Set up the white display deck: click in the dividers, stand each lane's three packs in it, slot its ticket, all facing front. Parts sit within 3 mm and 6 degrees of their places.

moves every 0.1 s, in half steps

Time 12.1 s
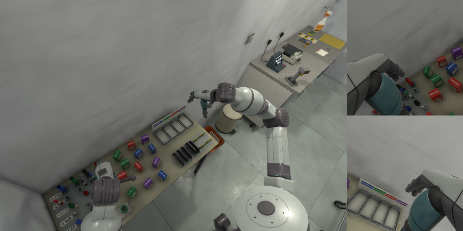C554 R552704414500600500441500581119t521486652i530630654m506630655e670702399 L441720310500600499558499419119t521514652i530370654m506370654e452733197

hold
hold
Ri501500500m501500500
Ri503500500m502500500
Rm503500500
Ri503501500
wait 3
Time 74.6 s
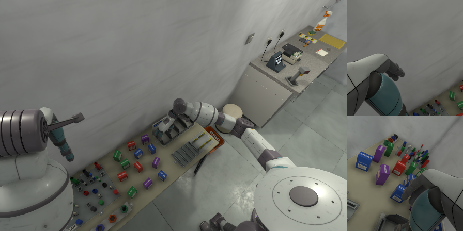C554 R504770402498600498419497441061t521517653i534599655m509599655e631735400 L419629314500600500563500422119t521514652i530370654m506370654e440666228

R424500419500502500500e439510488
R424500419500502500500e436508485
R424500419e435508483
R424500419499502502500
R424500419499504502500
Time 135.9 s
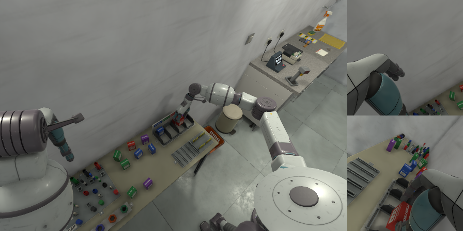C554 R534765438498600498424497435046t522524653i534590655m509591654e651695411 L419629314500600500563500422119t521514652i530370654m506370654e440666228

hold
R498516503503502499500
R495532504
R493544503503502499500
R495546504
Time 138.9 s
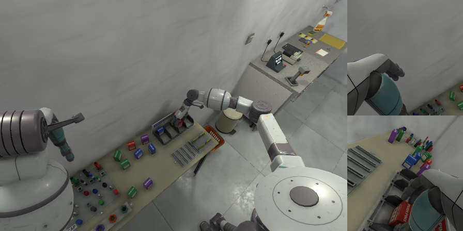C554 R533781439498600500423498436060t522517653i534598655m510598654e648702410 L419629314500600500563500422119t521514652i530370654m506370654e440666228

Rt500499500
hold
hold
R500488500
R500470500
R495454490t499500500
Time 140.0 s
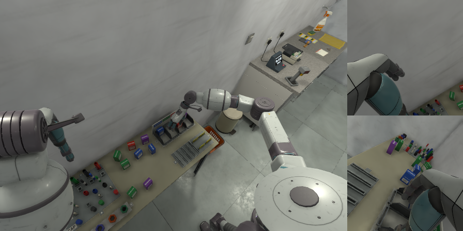C554 R524769420498600500424499435062t521517653i534599655m510599654e648696411 L419629314500600500563500422119t521514652i530370654m506370654e440666228

R454500397499496502500e477498502
R454500397499494502500e473498502
R455500398e468498501
R454498397499496502500e462498500
R455500398499496502500e458498499
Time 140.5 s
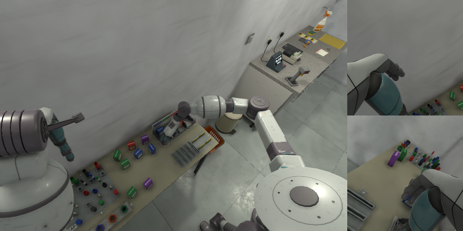C554 R513769395498600500427498432062t521517653i534599655m510599654e640695411 L419629314500600500563500422119t521514652i530370654m506370654e440666228

R454500397498494499500e451498500
R455500398e446498499
R454498400499496502500e446496496
R453498399499496502500e442494494
R454500397499496502500e434496492
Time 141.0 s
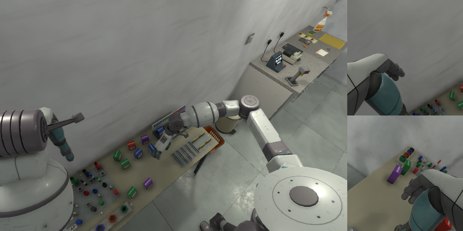C554 R500769366498600499430498429062t521517653i534599655m510599654e626693410 L419629314500600500563500422119t521514652i530370654m506370654e440666228

R455502398499496502500e431498489
R455500398499494502500e430496487
R455498398e425496483
R453498399500496500500e423496480
R456500401500496500500e422496477
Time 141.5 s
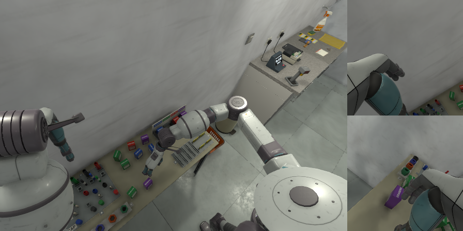C554 R489769342498600499432498426062t521517653i534599655m510599654e606692406 L419629314500600500563499422119t521514652i530370654m506370654e440666228

R459500408499496502500e428494476
R467506425499496502500e440500479
R476512445e455506481
R485512467e473508487
R494506487e490506494
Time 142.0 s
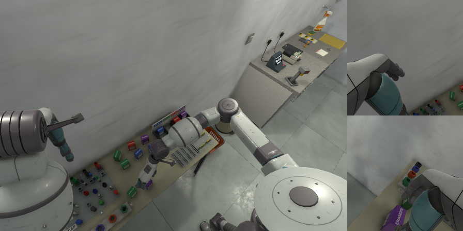C554 R481771323498600499434498425062t521517653i534599655m510599654e592692401 L419629314500600500563500422119t521514652i530370654m506370654e440666228

Re500504500
hold
hold
hold
R497518501498498499500
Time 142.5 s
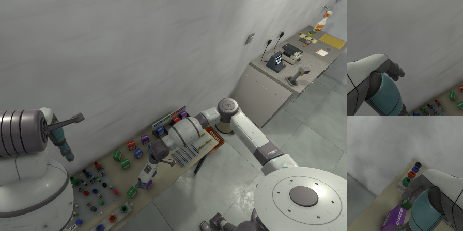C554 R481771323498600499434498425062t521517653i534599655m510599654e592692401 L419629314500600500563500422119t521514652i530370654m506370654e440666228

R497536501
R497542501
R499534502e496514495
R500520500
hold
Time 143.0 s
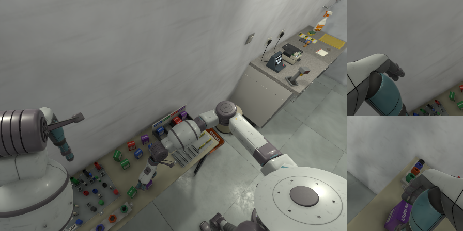C554 R480779324498600498435497424062t521517653i534599655m510599654e591697400 L419629314500600500563500422119t521514652i530370654m506370654e440666228

hold
hold
Rt500502500i500498500m499498500
Rt500505500i500495500m499495500
Ri500495500
Rt500505500i500494500m500495500
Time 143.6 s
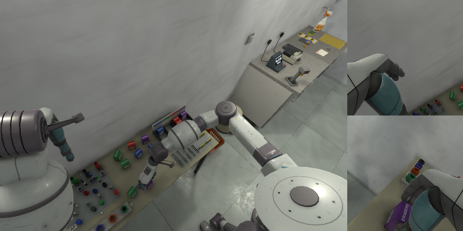C554 R480780324498600498435497424054t521520653i534595655m509595654e591697400 L419629314500600500563500422119t521514652i530370654m506370654e440666228

Rt500504500i500494500m500495500
Rt500504500i500494500m500495500
Rt500499500i500499499m500495500
Rt500503499i499498499m500500499
Rt501508499i499496499m500499499
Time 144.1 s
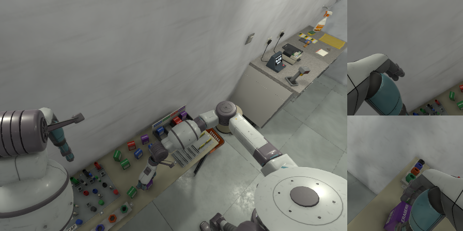C554 R480779323498600498435497424049t521521653i534591654m509591654e591697400 L419629314500600500563500422119t521514652i530370654m506370654e440666228

Rt501512498i499494499m500498499
R500498500
R500482500i500493499m500495499
R500460500
R500438500
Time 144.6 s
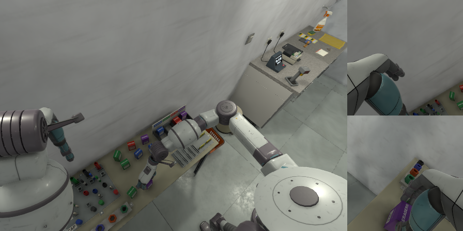C554 R480776324498600498435497424046t521524653i534591654m509591654e591695400 L419629314500600500563500422119t521514652i530370654m506370654e440666228

R503426502e506456509
R508418514500510500500e520440513
R515418528498522499500e536434518
R523438543498532499500
R530472550500536500500
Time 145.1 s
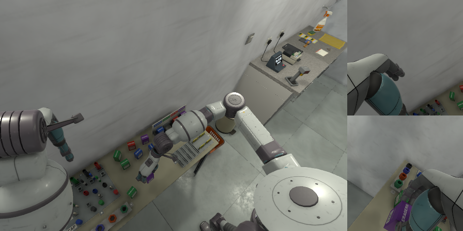C554 R482757327498600498427497431046t521523653i534590654m509591654e598681404 L419629314500600500563500422119t521514652i530370654m506370654e440667228

R530490554500538500500
R528496553500540500500
R528500553501540498500e551474513
R529498551500540500500e550480510
R529498551500540500500e552492512
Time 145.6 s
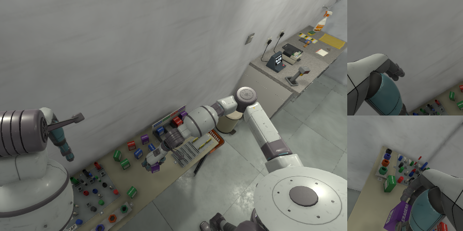C554 R491755343498600499406497465046t521523653i534590654m509591654e613674408 L419629314500600500563500422119t521514652i530370654m506370654e440666228

R531500553500540500500e550502510
R530502554501538498500e546508510
R528498553501538498500e542508508
R528500553500540500500e543510506
R528498553502540501500e542508505
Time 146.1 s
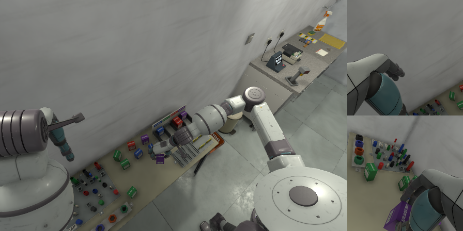C554 R498756357498600499400498500046t521523653i534590654m509591654e625676411 L419629314500600500563499422119t521514652i530370654m506370654e440666228

R528498553503540499500e537508505
R530502550501540498500e531510503
R528500553500540500500e529508502
R528500553500538500500e529506502
R528500553501538498500e521506501
